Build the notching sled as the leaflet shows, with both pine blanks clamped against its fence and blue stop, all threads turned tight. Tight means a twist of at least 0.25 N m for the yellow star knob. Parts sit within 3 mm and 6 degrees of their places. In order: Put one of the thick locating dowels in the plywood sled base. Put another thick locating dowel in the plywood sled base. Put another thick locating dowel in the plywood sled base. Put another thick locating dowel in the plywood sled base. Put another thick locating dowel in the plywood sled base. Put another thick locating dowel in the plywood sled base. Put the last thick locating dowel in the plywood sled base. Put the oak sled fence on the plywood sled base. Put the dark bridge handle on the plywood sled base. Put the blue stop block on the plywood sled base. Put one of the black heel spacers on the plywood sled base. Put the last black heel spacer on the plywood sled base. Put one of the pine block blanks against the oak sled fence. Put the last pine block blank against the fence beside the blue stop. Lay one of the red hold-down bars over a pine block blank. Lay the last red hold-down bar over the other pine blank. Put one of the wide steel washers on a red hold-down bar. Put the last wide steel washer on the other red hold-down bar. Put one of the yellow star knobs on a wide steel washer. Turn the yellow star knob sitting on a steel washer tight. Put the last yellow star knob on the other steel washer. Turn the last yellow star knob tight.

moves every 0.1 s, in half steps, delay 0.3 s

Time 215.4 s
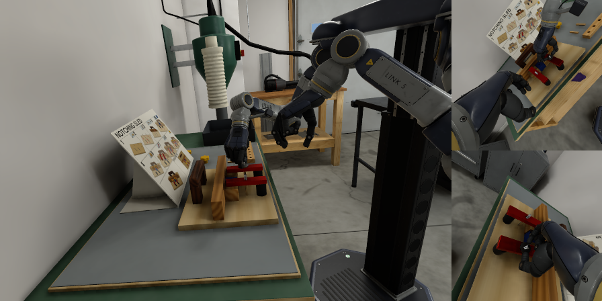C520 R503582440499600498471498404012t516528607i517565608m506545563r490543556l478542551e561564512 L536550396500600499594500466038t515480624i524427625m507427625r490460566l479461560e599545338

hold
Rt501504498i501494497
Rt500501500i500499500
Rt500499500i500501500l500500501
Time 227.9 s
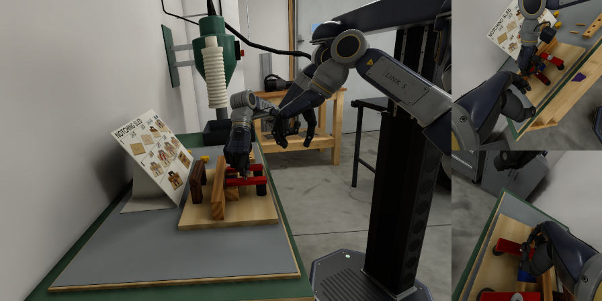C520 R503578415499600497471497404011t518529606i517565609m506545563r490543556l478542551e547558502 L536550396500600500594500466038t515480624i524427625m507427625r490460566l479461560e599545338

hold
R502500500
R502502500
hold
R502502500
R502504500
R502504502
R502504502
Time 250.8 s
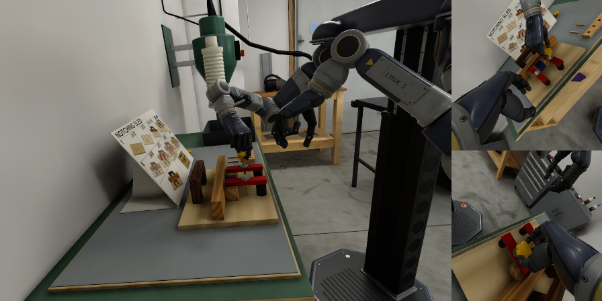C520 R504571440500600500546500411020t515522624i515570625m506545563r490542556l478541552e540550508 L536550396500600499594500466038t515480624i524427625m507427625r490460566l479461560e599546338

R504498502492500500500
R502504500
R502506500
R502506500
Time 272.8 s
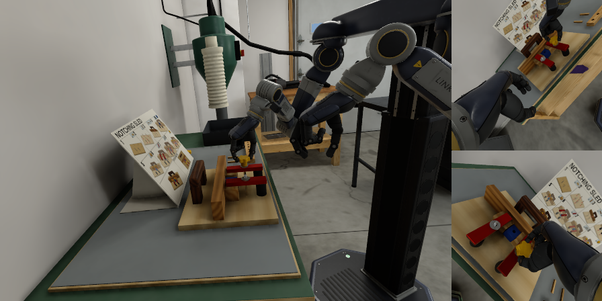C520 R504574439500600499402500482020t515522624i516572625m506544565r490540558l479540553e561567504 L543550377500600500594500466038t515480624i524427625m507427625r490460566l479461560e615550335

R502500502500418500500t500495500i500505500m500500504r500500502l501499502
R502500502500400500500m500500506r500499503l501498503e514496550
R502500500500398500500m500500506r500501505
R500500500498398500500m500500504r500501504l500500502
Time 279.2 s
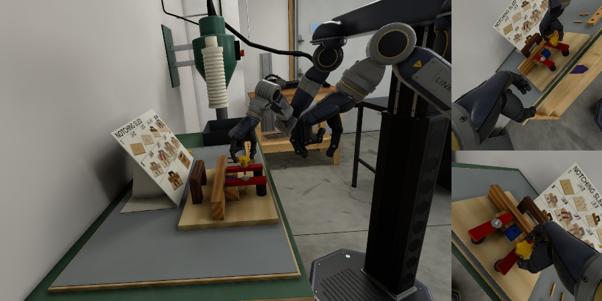C520 R504574440501600500409500459029t515516624i516578626m507544568r490541560l479540554e560566506 L543550377500600500594500466038t515480624i524427625m507427625r490460566l479461560e615550335

R502498500498400500500r500500502
R502498500498400500500r500500502l500500502
R502498500498398500500i499500500
R502496500498398500500t500504500i499496500r500500503l500501502
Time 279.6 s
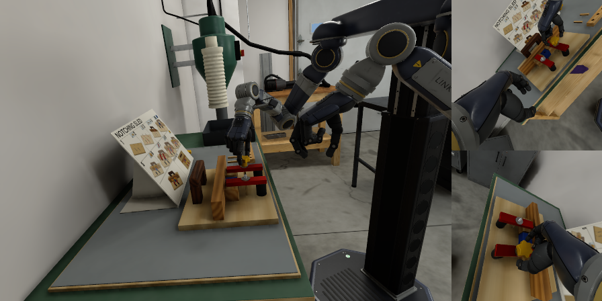C520 R504574440500600501463501407032t515515624i516579626m507543574r490541562l479538557e556560516 L543550377500600500594500466038t515480624i524427625m507427625r490460566l479461560e615550335

R500496500498400500500t500505500i500495500
R502498500498408500500t500505500i500494500
R502498500498444500500t500504500i500494500e462462474
R502498500500488500500t500504500i500495500
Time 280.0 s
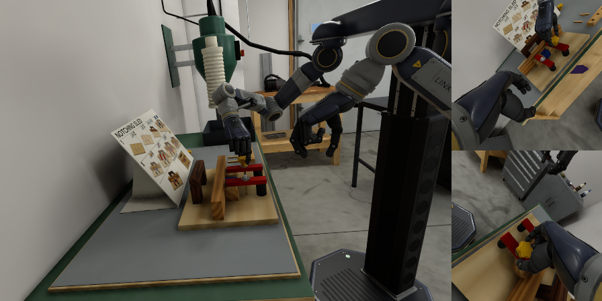C520 R504574440500600500539500408029t515516624i515577626m507544574r490540565l479539559e542549515 L543550377500600500594500466038t515480624i524427625m507427625r490460566l479461560e615550335

R502500502502540500500t500504500
R502500504500582500500t500502499i500496499
R502498504500598500500t501509498i501489497m500500498r500500498l500500498
R502498502500600500500t502515497i502482496m500500497r500500497l501500497e566550529
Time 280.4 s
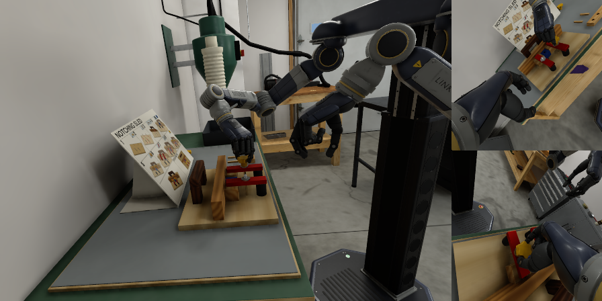C520 R504574439500600500564500423022t515520624i515571626m507543574r490541566l479539560e534542510 L543550377500600500594500466038t515480624i524427625m507427625r490460566l479461560e615550335

R500500500500600500500t503517497i503480495m500500497
R500498502500600500500t503517496i503479494m500500497r500500497l501501497
R500498502500600500500i502481495m500500497r500500497
R500498502500600500500t502515497i501482495m500500497l500500498
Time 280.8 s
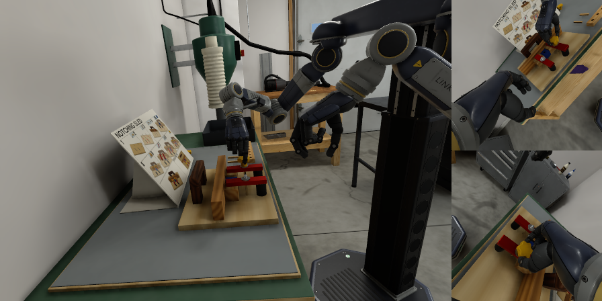C520 R504574439501600500485500401020t515522624i515571626m507544571r491540563l479539557e551555517 L543550377500600500594500466038t515480624i524427625m507427625r490460566l479461560e615550335

R502498502500600500500t501514497m500500497r499500497l500500498
R502498504502602500500t501510498i501487497r500500498e500518456
R500498504502602500500t500503499i501496499m500500501r500501500l500501500
R500498504502594500500t500499500i501500500r500500502l500500501
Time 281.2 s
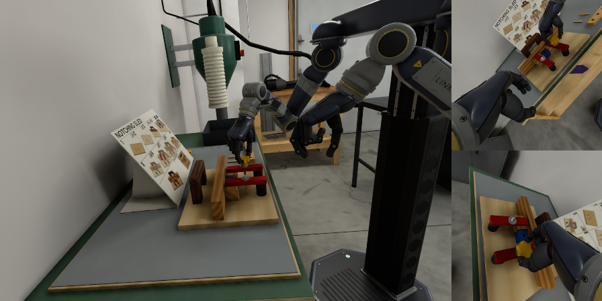C520 R504574439501600499427500432020t516523624i515571626m507544568r491540561l479540555e559562514 L543550377500600500594500466038t515480624i524427625m507427625r490460566l479461560e615550335

R502498504500558502500t500498500i501502500
R502498504500512502500t500497500i500503500
R502500504502460500500t500496500i500504500e508498528
R502500502502420500500t500495500i500506500m500500503r500500502l500500502
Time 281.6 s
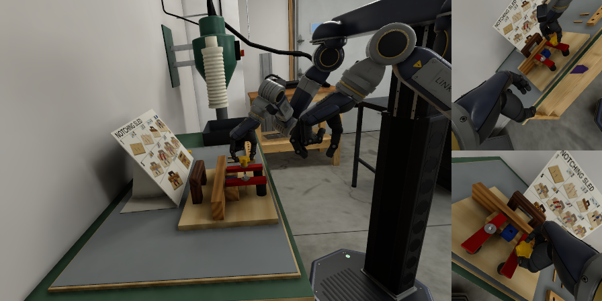C520 R504574439500600499400500496022t516521624i516572626m507544568r490541561l479540555e557565503 L543550377500600500594500466038t515480624i524427625m507427625r490460566l479461560e615550335

R502500500500402500500t499496500i499504500m500500504
R502498500498398500500m500500504r500500502e501482552
R500498500498398500500r500500502l500500502
R502498500498400500500m500500502r500500502
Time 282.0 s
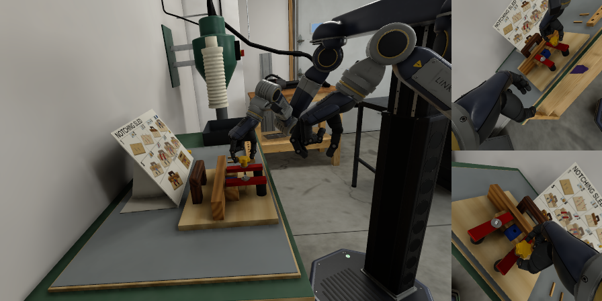C520 R504574440500600500408500460029t516516624i516578626m507544570r490540562l478540556e559565507 L543550377500600500594500466038t515480624i524427625m507427625r490460566l479461560e615550335

R502498500498400502500r500500502
R502498500498400502500r500500502l501500501
R502498500498400500500
R502498500498400500500t500504500i500495500l501499501
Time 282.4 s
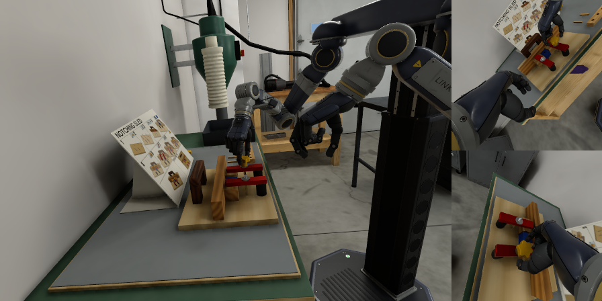C520 R504574440500600501462501407031t515515624i515579626m507543574r490540565l478540558e556559517 L543550377500600500594500466038t515480624i524427625m507427625r490460566l479461560e615550335

R502498500500400500500t500505500i500494500l500499501
R502498500500408500500t500505500i500494500e434442459
R502496500498444500500t500504500i500494500
R502496500498482500500t500503500
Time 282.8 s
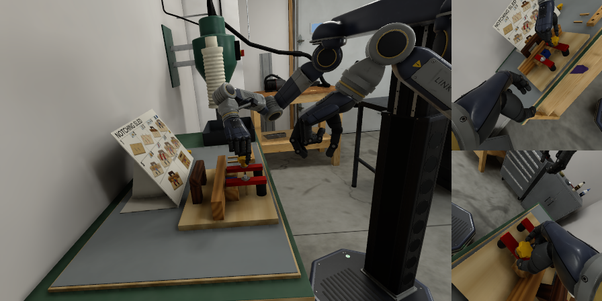C520 R504574440500600500538500408029t515516624i515576626m507544574r490540566l479539559e543549516 L543550377500600500594500466038t515480624i524427625m507427625r490460566l479461560e615550335

R502498502500498500500t500503500i500498499
Rt500502500i501495499
R502500502500508500500t501509499i502488498m500500498r500500498l500500498
R502500500500542500500t501515497i502481496m500500497r500500497l501500497
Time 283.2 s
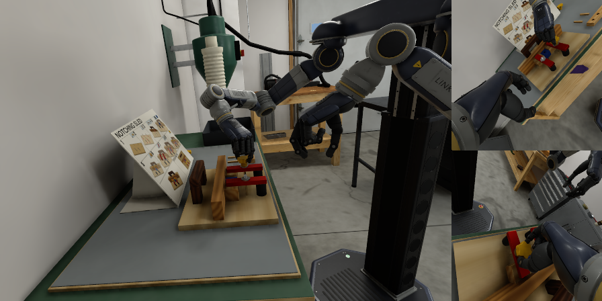C520 R504574439500600499567499426022t515520624i515571626m507544574r490540566l479539560e534541510 L543550377500600500594500466038t515480624i524427625m507427625r490460566l479461560e615550335

R502500502502580500500t502518496i503480495m500500497
R502500504500598500500t502516496i502483495m500500497r500500497l501501497
R500500504500600500500t503513497i502485496m500500497r500500497e566548531
R500500502500600500500t503511498i501487497m500500497l500500498
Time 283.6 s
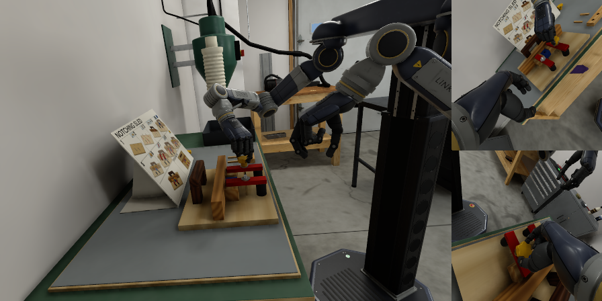C520 R504574439500600500549500413020t514521624i515569626m507544572r490540564l479539558e537544512 L543550377500600500594500466038t515480624i524427625m507427625r490460566l479461560e615550335

R500500502500600500500t503509498i501487497m500500497r500500497l500500498
R502500504500600500500m500500497l500500498
R502500504500600500500m500500497r500500497l500501498
R502500502502600500500m500500497l500501498
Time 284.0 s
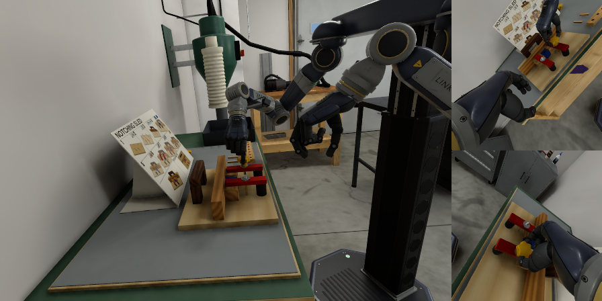C520 R504574439500600500475500403020t515522624i516570626m507544568r491540561l479540555e551555519 L543550377500600500594500466038t515480624i524427625m507427625r490460566l479461560e615550335

R502500502502598500500t501507499i501490498e496516456
R502500504502598500500t500503500i500497500m500500501r500500501l500499500
R502500504502594500500t500499500i500501500l500499501
R502498502500558500500t500498500i500502500
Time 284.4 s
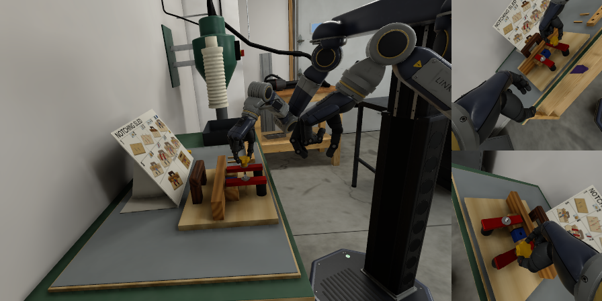C520 R504574439500600499415500448020t516522624i515570626m507544565r491540558l479541552e559563513 L543550377500600500594500466038t515480624i524427625m507427625r490460566l479461560e615550335

R502498502500512500500t500497500i500503500
R502500502502460500500t500496500i500504500e510498528
R504500502502418500500t500494500i500506500m500500504r500500503l500500502
R502500502500402500500t500496500m500500506r500500504
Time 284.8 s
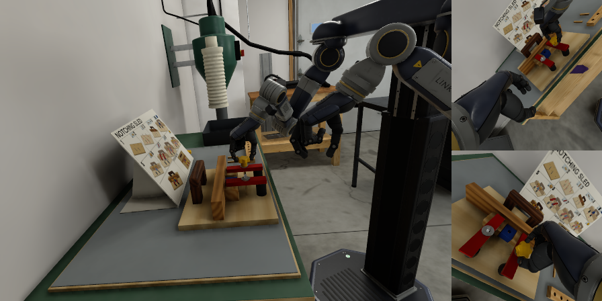C520 R504574439500600499400500498023t515520624i515573626m507544566r491540559l478540553e556564503 L543550377500600500594500466038t515480624i524427625m507427625r490460566l479461560e615550335

R502500500498398500500t500498500m500500506r500499503l500500504e501482554
R502498500498398500500m499500504r500500502
R502498500498398500500r500500502l500500503
R502498500498398502500m500500502
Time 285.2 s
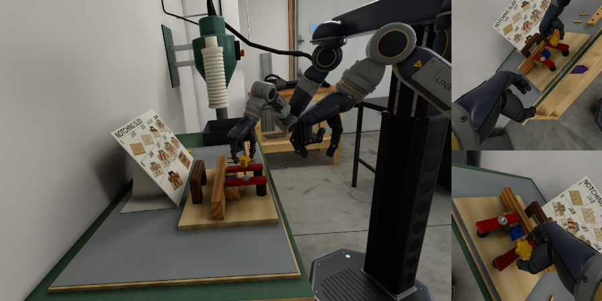C520 R504574440500600501418501442031t515515624i515579626m507543570r491540562l478540555e559564511 L543550377500600500594500466038t515480624i524427625m507427625r490460566l479461560e615550335

R502496500498398502500m500500501r499500502l500500502
R502496500498398500500r499501502l501500502
R502496500498398498500t500504500i500495499
R502498500498400500500t500505500
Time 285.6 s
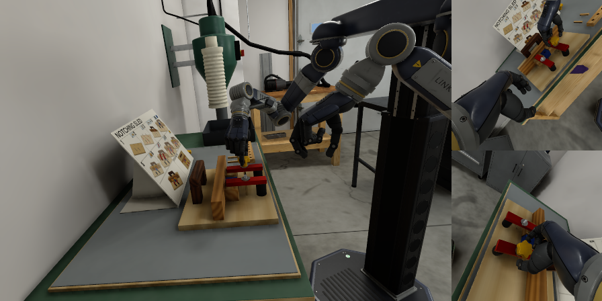C520 R504574440499600501482501402032t515515624i515579626m506543574r491540564l478540558e552556519 L543550377500600500594500466038t515480624i524427625m507427625r490460566l479461560e615550335

R502498500498408500500i500495500e436446455
R502498500500442500500t500504500i500496500
R502498500500488500500t500504500i500496500
R502500502500540500500i500496500
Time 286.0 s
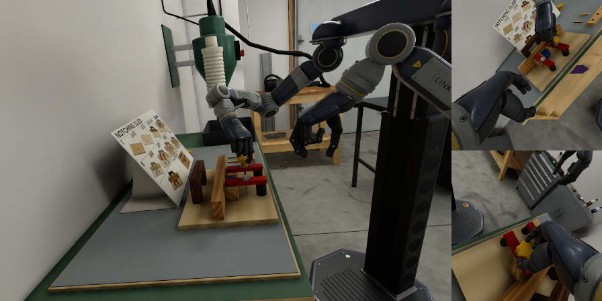C520 R504574440500600499556500417026t515518624i515575625m506543574r490540566l479540560e538545514 L543550377500600500594500466038t515480624i524427625m507427625r490460566l479461560e615550335

R502500502500582500500t500502500i500498500
R502498502500598500500t501508498i501491498m500500498r500500498l500500498e564550545
R502498502500602500500t502515497i502484496m500500497r500500497
R500498500500602500500t502517496i502482495m500500497l501500497
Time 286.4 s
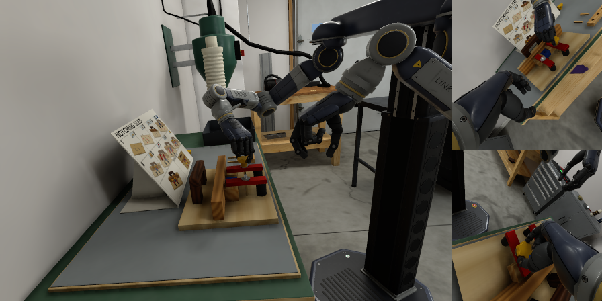C520 R504574439500600500551500414022t515521624i515572626m506543574r490540566l479540560e536542513 L543550377500600500594500466038t515480624i524427625m507427625r490460566l479461560e615550335

R500498500500600500500t502517496i501480495m500500497r500500497
R500498502500600500500i501481495m500500497r500500497l501500498
R500498502500602500500m500500497l500500498
R500498502500602502500m500500497r500500497l500500498
